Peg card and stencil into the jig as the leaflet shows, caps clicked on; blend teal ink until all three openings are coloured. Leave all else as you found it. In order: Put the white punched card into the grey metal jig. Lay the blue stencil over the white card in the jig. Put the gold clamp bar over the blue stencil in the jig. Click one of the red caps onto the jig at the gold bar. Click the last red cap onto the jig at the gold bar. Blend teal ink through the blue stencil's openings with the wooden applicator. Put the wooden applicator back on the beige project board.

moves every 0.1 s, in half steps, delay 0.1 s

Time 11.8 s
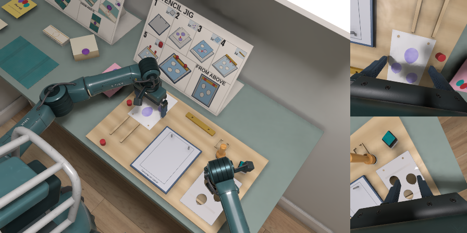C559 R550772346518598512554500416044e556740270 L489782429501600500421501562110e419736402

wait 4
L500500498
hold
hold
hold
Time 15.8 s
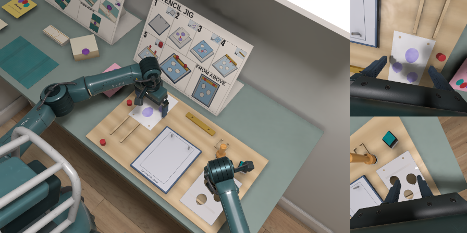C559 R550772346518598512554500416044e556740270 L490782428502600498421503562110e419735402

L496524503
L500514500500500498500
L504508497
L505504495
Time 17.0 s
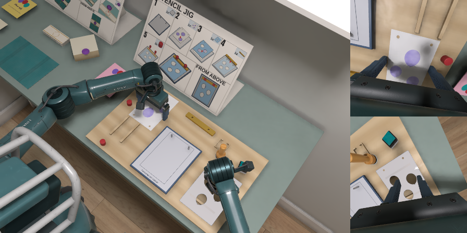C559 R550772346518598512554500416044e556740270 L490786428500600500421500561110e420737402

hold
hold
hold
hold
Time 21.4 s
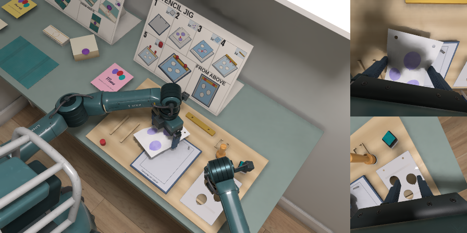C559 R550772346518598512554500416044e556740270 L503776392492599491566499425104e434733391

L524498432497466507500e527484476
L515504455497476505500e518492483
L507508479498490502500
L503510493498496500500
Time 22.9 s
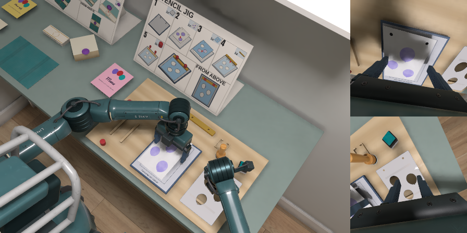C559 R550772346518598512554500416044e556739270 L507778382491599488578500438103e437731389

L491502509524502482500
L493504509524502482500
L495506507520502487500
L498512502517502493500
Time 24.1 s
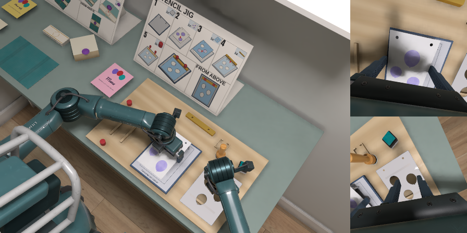C559 R550772346518598512554500416044e556739270 L504781385506599513577504436110e428732397

L502504500495498497500
hold
hold
hold
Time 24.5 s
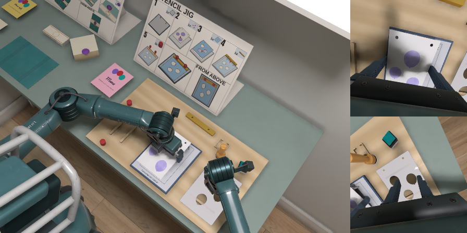C559 R550772346518598512554500416044e556739270 L504782385508599510578500437110e427733397

L500500500500500500494
hold
hold
L500500500500500500497
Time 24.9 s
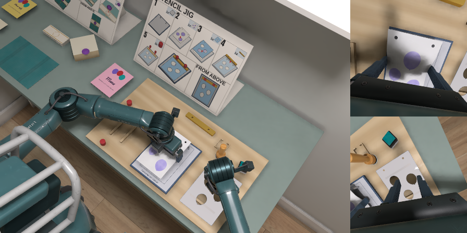C559 R550772346518598512554500416044e556739270 L504782385508599510578500437105e427733397

hold
hold
L503492495493500505500
L506486489486500512500
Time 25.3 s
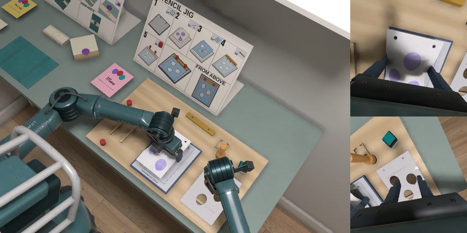C559 R550772346518598512554500416044e556739270 L504781384506599508578500437103e428732396

L510480484478500518500
L511478482475500520504
L508486489482500515500
L503498493491500507500
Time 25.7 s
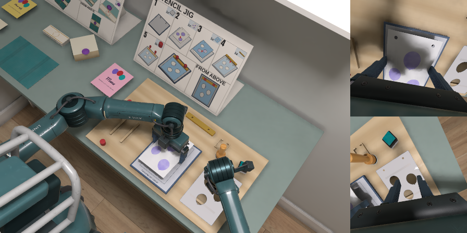C559 R550772346518598512554500416044e556739270 L506777381494600493578500437108e436731390

L502504498496500503495
L502504498498500502500
hold
L500502500
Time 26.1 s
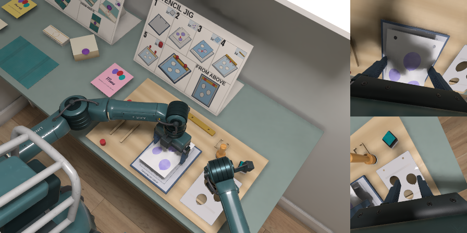C559 R550772346518598512554500416044e556739270 L507778381492599491578500437104e437731389

hold
hold
hold
L500508500498500502500
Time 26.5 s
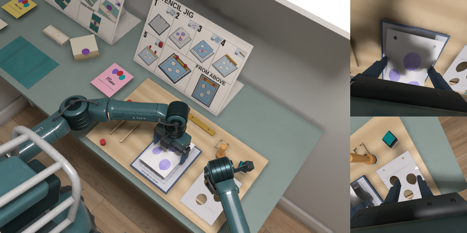C559 R550772346518598512554500416044e556739270 L507778381492599491578500437104e437731389

L498516498497500505500
L498516498
L500510500
L500508500
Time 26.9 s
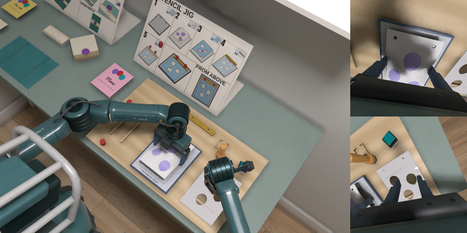C559 R550772346518598512554500416044e556739270 L506781381490599489578501437104e437733388

L500510500
L500510500
L500508500
L500506500
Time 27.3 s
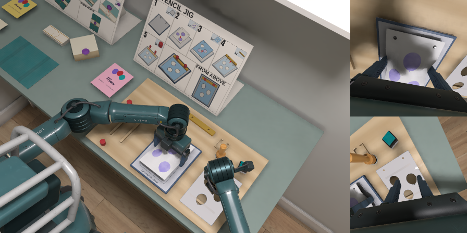C559 R550772346518598512554500416044e556739270 L506783381490599489578501437104e437734388

hold
hold
L500504500500500500506
hold
hold
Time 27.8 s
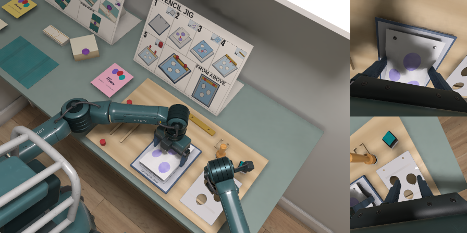C559 R550772346518598512554500416044e556739270 L506783381491599489578500437109e437734389

hold
hold
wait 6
R484514513 L500486500
R469526525 L494470501500502500460
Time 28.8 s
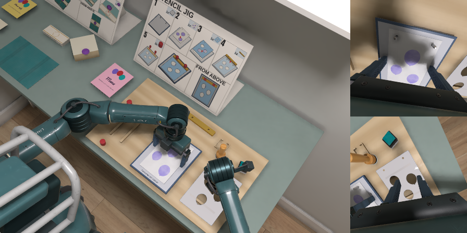C559 R548773347518598512554500416044e556740271 L506782381490599489578501437110e437733389

R475528520 L479468505503510491460
R487524508 L461476510503518483460
R494516503 L449486512505524477460
L445494511505526477460
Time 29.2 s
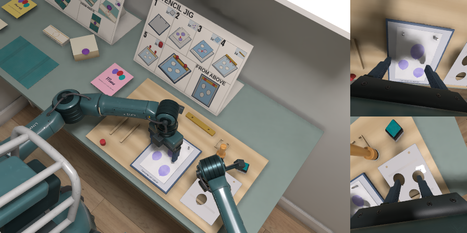C559 R545778350518598512554500416044e556742274 L499777382501600493569494428080e426732398

L455498509503520481462
L469498507502514488500
L484500502499508494500
hold
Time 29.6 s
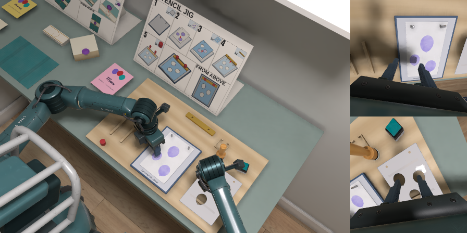C559 R545778350518598512554500416044e556742274 L492776384511599494560489420044e414734405

hold
hold
R500514500 L486500502501506496500
R502528500 L473498506502512490500
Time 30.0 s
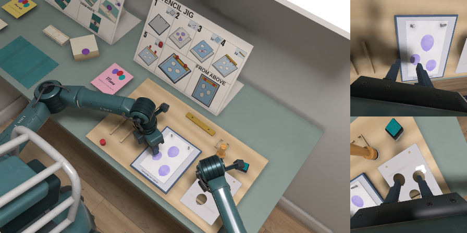C559 R545779350518598512554500416044e556743274 L491776384511599494558488419042e413735406

R500532500 L459498508503520481500
R500526500 L449496510505524477500
R498514500 L443496511506526475500
R500504500500502500481 L445496511508524476500
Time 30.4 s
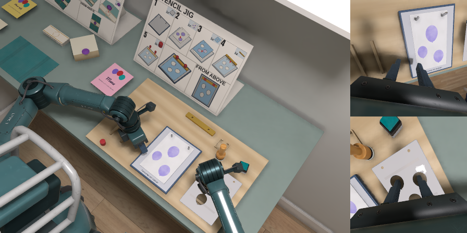C559 R545784350518598512554500416044e555744273 L480776386526596495541484410042e396738411

L455496509507520483500
L469498507506514489500
L484500502503508493500
hold
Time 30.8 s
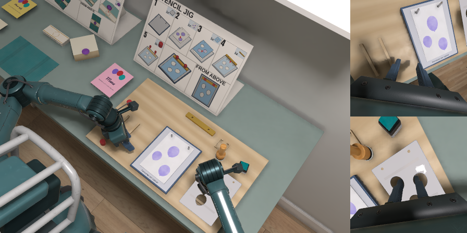C559 R545785350518598511553500415030e555744273 L473775387536593496529485406042e384739412

hold
hold
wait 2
R500484500 L488498504503504495500
R500466500 L475498506506510489500
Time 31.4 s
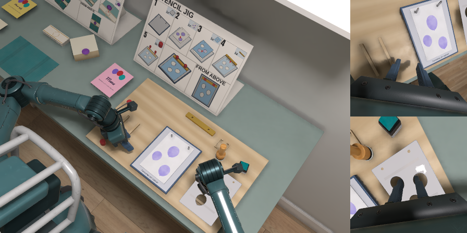C559 R545784350518598511553500416030e555744273 L473775387536593496528485405042e382740412

R498460500 L457496509509516482500
R500464500 L447496510513522480500
R500478500 L443496511515524477500
L445494511515524477500
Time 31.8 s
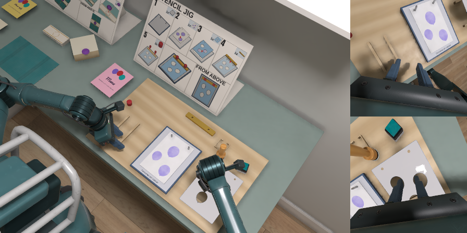C559 R545776350518598512554500416030e556742274 L463774389548588498514490401042e363742410

L455496509511520482500
R502500500 L470498505508514487500
L486500502
L496500501502502498500
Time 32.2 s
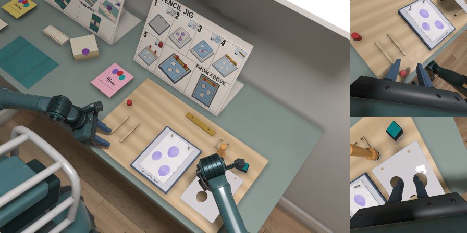C559 R545776350518598512554500416030e556742274 L454773390558581498500498400042e350742405

hold
hold
R480498513 L488500502501504496500
R458498529 L478502503505508491500
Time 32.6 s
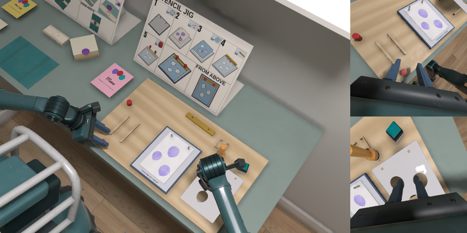C559 R545776350518598512553500415030e556742276 L454773390559581498499499400042e348742404

R440498542 L480510503503508491500
R429498549e496490576 L492514503
R425500554e494470578 L498512502500500500500
R423498554e490464576 L498506500
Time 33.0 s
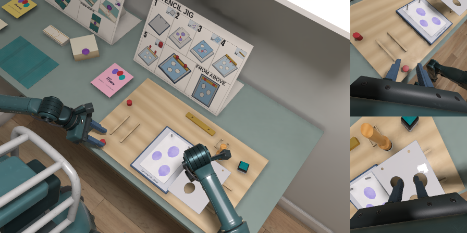C559 R531776360518598511553500415030e554741292 L451775391562578497495500400042e343743402

R423498552e480468582
R425498552e474480581
R425498552e468478580
R429498549e463476577
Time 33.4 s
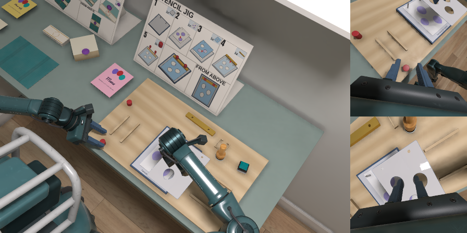C559 R514775371518598511553500415030e549735310 L451776391562578498495501400042e343743402

R452504532
R478510516
R493508505
R496506503
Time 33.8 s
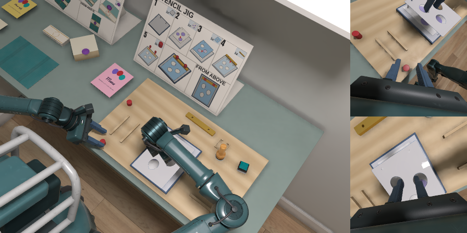C559 R505776378517598512554500416030e545734316 L451776391562578498495501400042e343743402

hold
R500502500
hold
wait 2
R511502508
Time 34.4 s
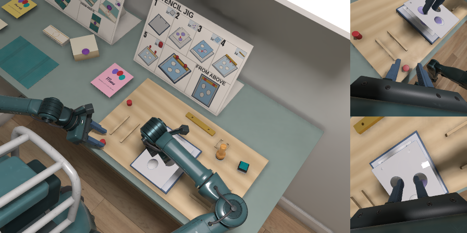C559 R505777378517598512554501416030e545734317 L451776391562578498495501400042e343743402

R521506515
R516508510
R505510503
R500510500502500500500
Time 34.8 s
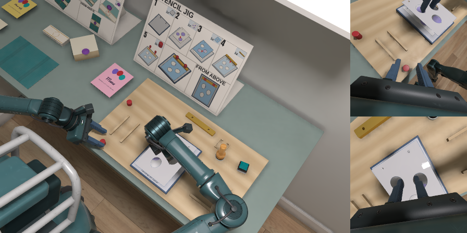C559 R508778380517598511553500415030e545735316 L451776391562578498495501400042e343743402

R500510500
R500512500
R500514500
R500512500
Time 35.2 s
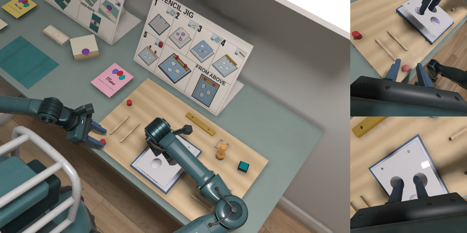C559 R508781380518598513554501416030e545736316 L450776391562578498495501400042e343743402

hold
R500504498
hold
hold
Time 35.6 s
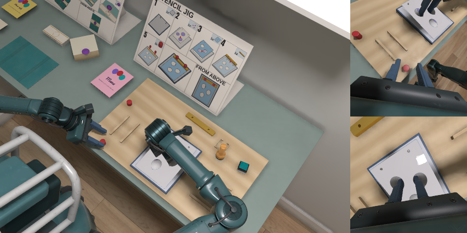C559 R508782380518598512553501415030e545736316 L450776391562578498495501400042e343743402

R500502498500500500515
R500502498500500500509
hold
hold
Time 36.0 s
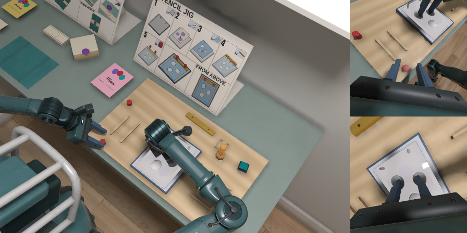C559 R508782380518598512553501415039e545736316 L450776391562578498495501400042e343743402

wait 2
R500484500
R502466502500500500503
R505458509500492502500
R510462515500482502500
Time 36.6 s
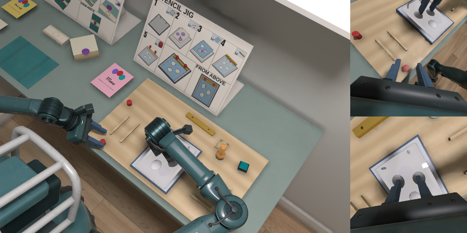C559 R508777380517598512554501416042e545734316 L451776391562578498495501400042e343743402

R515476518503472504500
R515490520503466506500
R518498522503464506500
R518500524503462508500
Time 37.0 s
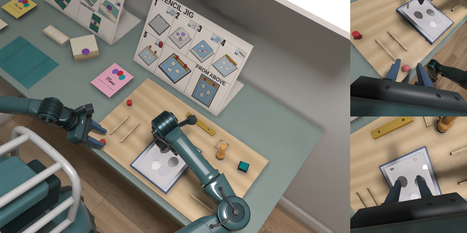C559 R511773384511598517571504430042e547733314 L451776391562578498495501400042e343743402

R518500524503462508500
R518500524503464506500
R518500524505464505500
R518500522505462505500
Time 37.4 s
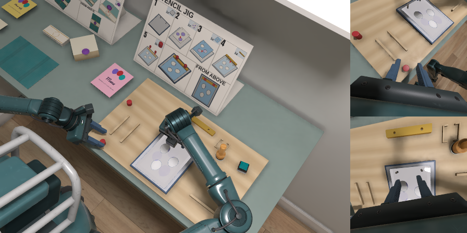C559 R515773389501598521587509453042e548734312 L451776391562578498495501400042e343743402

R518500524507462505500
R518500524510464502500
R520500523512464502500
R520498523510464502500
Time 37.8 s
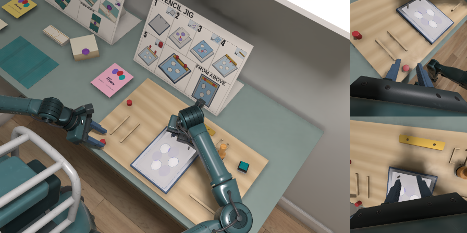C559 R519773394491596526597514480042e548736311 L450776391562578498495501400042e343743402

R518498524510464502500
R516500524512464502500
R518500522512464502500
R520498523512464502500
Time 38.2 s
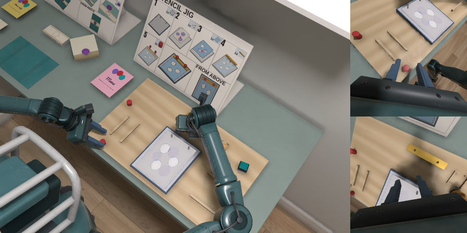C559 R523772399482594530598516508042e548738311 L451776391562578498495501400042e343743402

R518498524512464502500
R518498524514464500500
R518498524518466499500
R518500524518468499500
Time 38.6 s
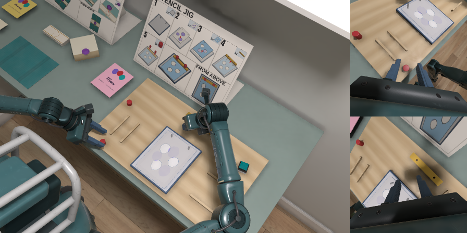C559 R527772404472590533592515536042e546739313 L451776391562578498495501400042e343743402

R520500523518468499500
R520498523520466499500
R518498524520466499500
R518500522518468499500
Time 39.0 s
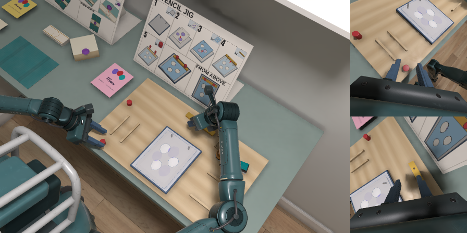C559 R532772409464585538580508559042e545741316 L451776391562578498495501400042e343743402

R515508518516470500500
R513514516514476500500
R507520509508486499500
R505520503
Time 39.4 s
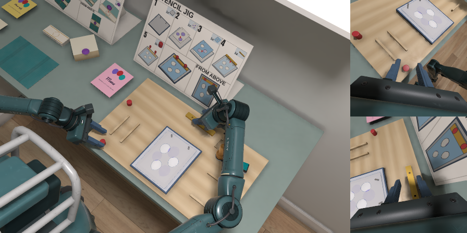C559 R534774413456581539567500575042e542742320 L451776391562578498495501400042e343743402

R502514502
hold
hold
hold
